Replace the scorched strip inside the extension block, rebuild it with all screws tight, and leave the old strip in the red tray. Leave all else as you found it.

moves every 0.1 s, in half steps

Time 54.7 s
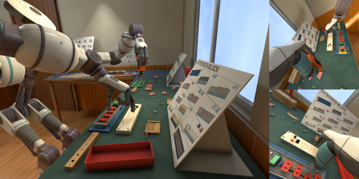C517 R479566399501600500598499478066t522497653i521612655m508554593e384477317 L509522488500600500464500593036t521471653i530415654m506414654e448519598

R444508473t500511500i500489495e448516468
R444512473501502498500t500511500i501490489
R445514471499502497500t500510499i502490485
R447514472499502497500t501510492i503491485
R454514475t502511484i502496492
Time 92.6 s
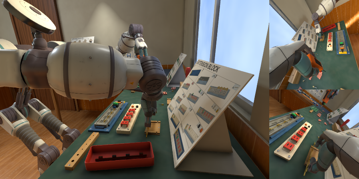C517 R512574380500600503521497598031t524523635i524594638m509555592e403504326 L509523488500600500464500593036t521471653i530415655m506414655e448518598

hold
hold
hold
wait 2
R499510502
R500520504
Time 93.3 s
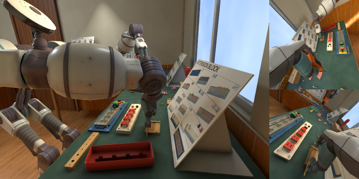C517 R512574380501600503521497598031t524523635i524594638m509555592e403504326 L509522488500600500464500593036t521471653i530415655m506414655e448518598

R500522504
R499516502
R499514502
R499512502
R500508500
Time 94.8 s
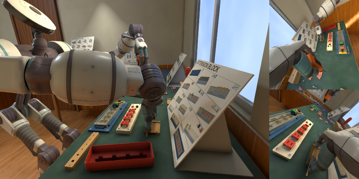C517 R512579380501600503521497598028t524525634i524591636m509555589e404507326 L509522488500600500464500593036t521471653i530415655m506414655e448518598

Rt501504498i501497498
Rt501505499i501496499
hold
R499498502t500505499i500494499m500500499
Rt500506498m500500498
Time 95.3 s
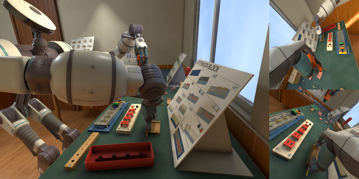C517 R512579380501600503521497598027t524525634i525591635m509555587e404507326 L509522488500600500464500593036t521471653i530415655m506414655e448518598

R500496500
Rt501507498i501493498m500500497
R498494499
R498492499t501508498i501492497m500500497
R500486500
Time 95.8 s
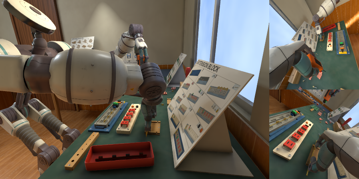C517 R512578380501600503521497598027t524525634i524591636m509555583e404506326 L509522488500600500464500593036t521471653i530415655m506414655e448518598

R500474500t501509497i502490497m500501497
R500464500
R497464501
R494472504
R486482507
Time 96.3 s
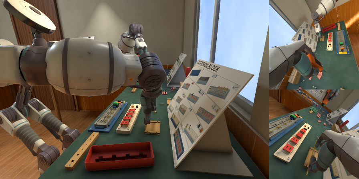C517 R511570381501600502521497598028t525525634i525591636m509556580e403502325 L509522488500600500464500593036t521471653i530415655m506414655e448518598

R475490511e481496485
R458496521e471500476
R438498531
R421498539
R412498546
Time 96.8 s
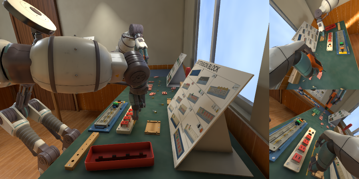C517 R498569387501600502522498598028t525525634i525591636m509556580e394500318 L509523488500600500464500593036t521471653i530415655m506414655e448518598

R406500548
R406500548
R407500546
R410500545
R423500540e461498480
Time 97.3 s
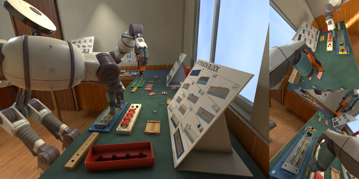C517 R473569400502600502522498598028t525525634i525591636m509556580e380496311 L509522488500600500464500593036t521471653i530415655m506414655e448518598

R438500531
R458502521
R477506512502498501500
R488514508
R494518504
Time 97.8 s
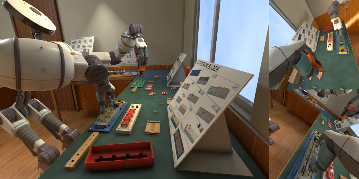C517 R463571405501600502521498598028t525525634i525591636m509556580e375496309 L509522488500600500463500593036t521471653i530415655m506414655e448518598

hold
hold
R500500500
hold
hold
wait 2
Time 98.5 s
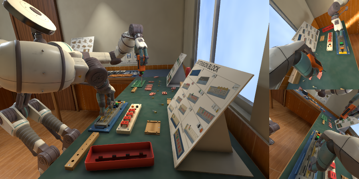C517 R463572405501600502521497598028t525525634i525591636m509556580e375497309 L509522488500600500464500593036t521471653i530415655m506414655e448518598

R498506499
R498512499500502500500
R498514499
R498514499
R498512499
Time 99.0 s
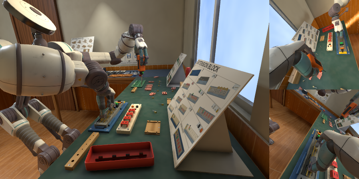C517 R463575405501600502522497598028t525525634i525591636m509556580e375497308 L509522488500600500464500593036t521471653i530415655m506414655e448518598

R500510500
R500506500
hold
hold
Rt500505499i500495499m500500499
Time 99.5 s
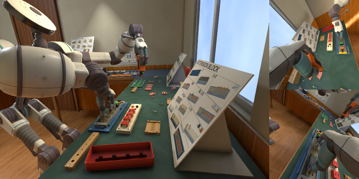C517 R463576405501600503521497598028t525525634i525591636m509556580e376498308 L509522488500600500464500593036t521471653i530415655m506414655e448518598

Rt501500500i500499500m500500501
Rt500499500i500501500m500500501
Rm500500501
Rt500498500i500502500
R500500500t500498501i500502502m500500499
Rt498496505i499503505m500499503
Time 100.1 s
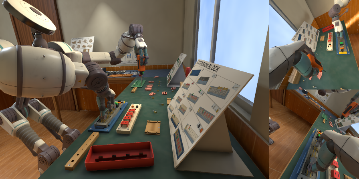C517 R463576405501600502521497598031t525523634i525593636m509556580e376498308 L509522488500600500463500593036t521471653i530415655m506414655e448518598

Rt498497504i499502504m500499506
Rt498498503i499501502m500500507
Rt499500501m500500506 Li500519494m500512495
Rt498500501
hold
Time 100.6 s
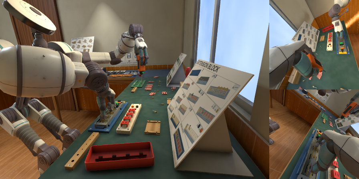C517 R463576405501600502521497598033t523521638i524595640m509555589e376498308 L509522488500600500464500593036t521471653i530415654m505415654e448518598

Rt500500501i499501500
Rt501499500
Rt502499500
R500494500t502503495i501497495m500500504
R500480500t501505495i501495495
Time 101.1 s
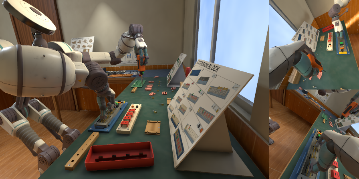C517 R463576405501600502521498598033t523521637i524595639m509555590e376498309 L509523488500600500463500593036t521471653i530415654m505415654e448518598

R500470500t501505496i501495496
R501470498501502498500i500496499
R502480496500506500500i500498500
R502490495500508500500t500499501i500499500
R509496491500514500500t500502499i501496499m500500499
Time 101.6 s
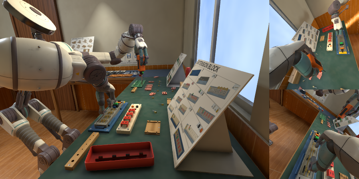C517 R463570404502600502525497597025t524526634i525589635m509555593e374495308 L509522488500600500463500593036t521471653i530415654m505415654e448518598

R513498486500524500500t500501500i500499500m500499500
R516498479501536498500i500501500e474492490
R519500471501546498500m500500501
R524500467501552498500i500501500
R525500468501552498500
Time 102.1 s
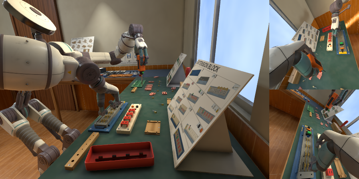C517 R468570398502600502557497582024t524527634i525589635m509554593e368490306 L509522488500600500464500593036t521471653i530415654m505415654e448519598

R525500469501552498500e483470499
R525500468499554497500e490474502
R524502467498554499500e495482502
R523502469498554499500
R525502468499554497500
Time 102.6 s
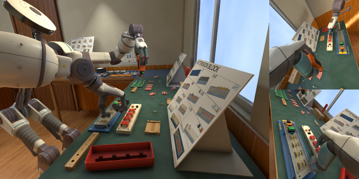C517 R475570390503600501589497545024t524527634i525589635m509554593e366485307 L509523488500600500463500593036t521471653i530415654m505415654e448518598

R527500468499554497500
R527500468499554497500
R527500468499554497500e518514504
R525502469498550499500
R523502473498546499500
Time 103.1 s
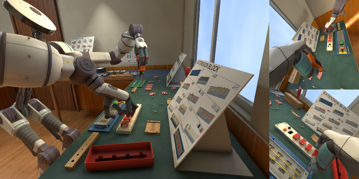C517 R482571381504600501600496498024t524527634i525589635m509554593e370486308 L509522488500600500463500593036t521471653i530415654m505415654e448518598

R519500478496538498500
R514500484496528498500
R508500492498516499500
hold
hold
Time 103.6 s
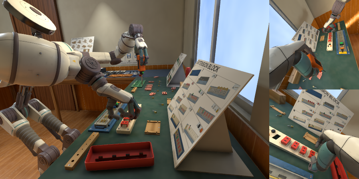C517 R485571378505600499597495476024t524527634i525589635m509554593e374486310 L509522488500600500464500593036t521471653i530415654m505415654e448518598

hold
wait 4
R498508499500504500500
R496516498498506499500
R496520498
R498518499500502500500
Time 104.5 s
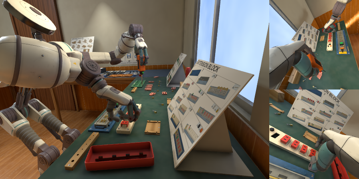C517 R485573377505600498596494474024t524527634i525589635m509554593e375487310 L509522488500600500463500593036t521471653i530415654m505415654e448518598

R498510499
hold
hold
hold
Rt500504499i500497500
Rt500505499i501495500
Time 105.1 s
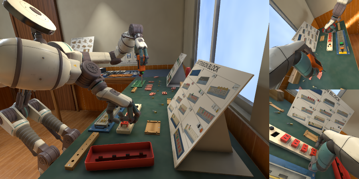C517 R485575377505600498596495473023t524528633i525588635m509554593e375488310 L509522488500600500464500593036t521471653i530415654m505415654e448518598

Rt500505500
Ri501495500
Ri500496500
Rt500501500i500496500
Rt500502500i500496501
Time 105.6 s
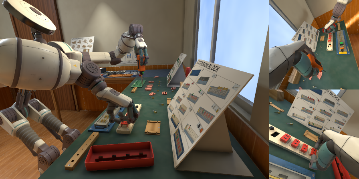C517 R485575377505600498596495473014t524533633i526581635m509554593e375488310 L509522488500600500463500593036t521471653i530415654m505415654e448518598

Rt500503500i501496501
Rt500504500i501495500
Rt500500499i500499499m500500499
Rt500502498i500496497m500500498
Rt500505497i501494496m500499496
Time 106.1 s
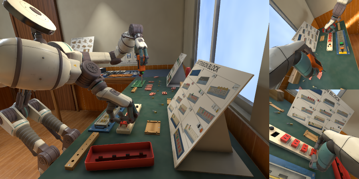C517 R485575377505600498596495473012t524534633i526579635m509555592e375488310 L509522488500600500464500593036t521471653i530415654m505415654e448518598

R500492500t500507497i501493497m500499496
R500478500m500500496
R500472500i501492497m500500496
R497478501m500500496e493498497
R494488504e495498498
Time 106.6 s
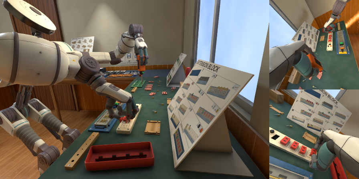C517 R485570378505600498596494473011t524535633i526579636m509554585e374486309 L509522488500600500463500593036t521471653i530415654m505415654e448518598

R489494504m500500496e495500498
R478498510
R459498519500498500500m500500496
R433498532
R417498540499498502500m500501497
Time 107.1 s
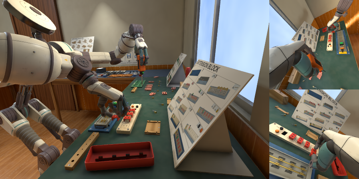C517 R473569383506600498596494474011t524535633i526579636m509554581e370486308 L509523488500600500464500593036t521471653i530415654m505415654e448518598

R420500537499498502500e473506488
R437502529
R459504519501498503500
R477504512
R488510508
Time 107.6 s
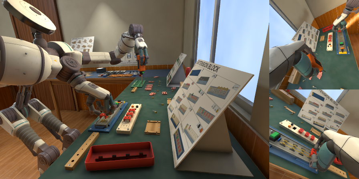C517 R461570389505600498597495475012t524535633i526579636m509555579e365487306 L509522488500600500463500593036t521471653i530415654m505415654e448518598

R495514502
R497514501
R500506500
hold
hold
hold
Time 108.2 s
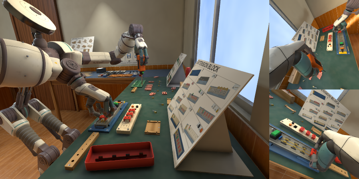C517 R460572389504600498597495475012t524535633i526579636m509555579e365487306 L509522488500600500464500593036t521471653i530415654m505415654e448518598

hold
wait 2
R499504497503498497500
R498510495506494496500
R496512494
R497510497
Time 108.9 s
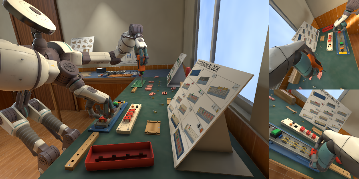C517 R460574388506600501597494478012t524535633i526579636m509555579e363489305 L508522488500600500464500593036t521471653i530415654m505415654e448518598

R500512500
R500512500
hold
hold
Rt500505498i501494497m500501500
R500500500t500502499i500498499m500501500
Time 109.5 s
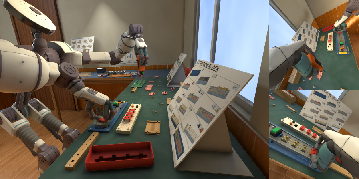C517 R460575388506600501597494478012t524535633i526579636m509555579e363490304 L509522488500600500463500593036t521471653i530415654m505415654e448518598

Rt500499500i500501500m500499500 Lt501469491m501511496
R500496500m500499500
R500486500t500498500i500501500
R500478500t500497500i499504500m500500504
R504476500t500494501i499507500m500500507
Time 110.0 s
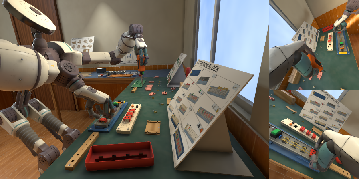C517 R460573388506600501597494478015t524533633i526581636m509555580e362489304 L509522488500600500464500593036t521471653i530415654m506414654e448518598

R509478500t500493501i499508500m500500507
R518486499t500496500m500500508
R529494500m500500507
R550500500e537498514
R571500499497502501500m500500503e557498523
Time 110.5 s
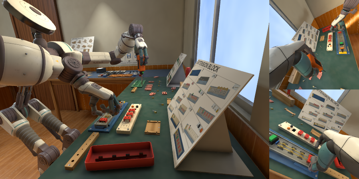C517 R467570388506600501597494478024t524527633i525589636m509554592e367486306 L508522488500600500463500593036t520471653i530415654m506414654e448518598

R586502499496504500500
R590502500
R572504501498502499500
R548502500
R523500497
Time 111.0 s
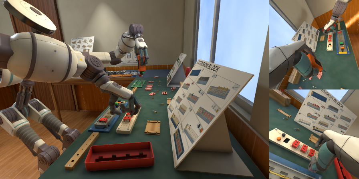C517 R487571388505600499597495476024t524527633i525589636m509554593e382484314 L509523488500600500463500593036t520471653i530415654m506414654e448518598

Lt503469491
hold
hold
hold
hold
hold
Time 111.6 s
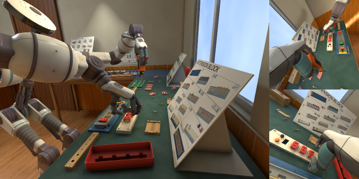C517 R488570388505600499597494476024t524527633i525589636m509554593e382485314 L509522488500600500463500593036t521471653i530415654m506414654e448518598

R498508504500498500500
R498518505
R497522503499498502500
R497518501e504514500
R499510502
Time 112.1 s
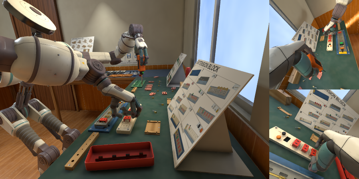C517 R487574388505600499597495477024t524527633i525589636m509554593e383487314 L509522488500600500463500593036t521471653i530415654m506414654e448518598

hold
R500500500
hold
Rt500502500i500498500
Rt500505500i501494500
Rt500505500 Lt504469491
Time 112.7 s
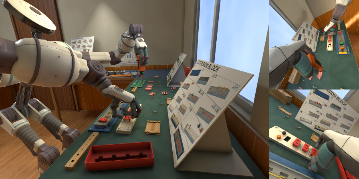C517 R487575388505600499597495477020t524530633i525585636m509554593e383487314 L509522488500600500464500593036t521471653i530415654m506414654e448518598

Rt500504500i501494500
Ri501494500
Rt500502500i501494500
Rt500502500i501494500
Rt500500499i500499500
Rt500501499i500498498m500500499
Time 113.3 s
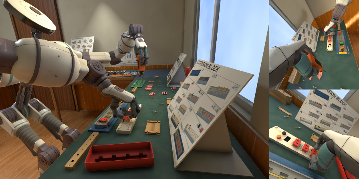C517 R487575388505600499597495477013t524533634i527578636m509554593e383487314 L509522488500600500463500593036t521471653i530415654m506414654e448518598

Rt500503499i500497498m500500497
R500498500t500504499i500496498m500499496
R500486500t500504499i501495498m500500496
R500474500i501494497m500500496
R497474501t500504498m500500496
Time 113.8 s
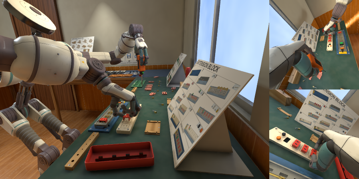C517 R487572388505600499597495477012t525534634i526578636m509554588e383486314 L509523488500600500464500593036t521471653i530415654m506414654e448518598

R495482502t500505497i501493497m500500496
R492490503
R487494505t500506497i501492497m500500496
R466498513
R445498521m500500497
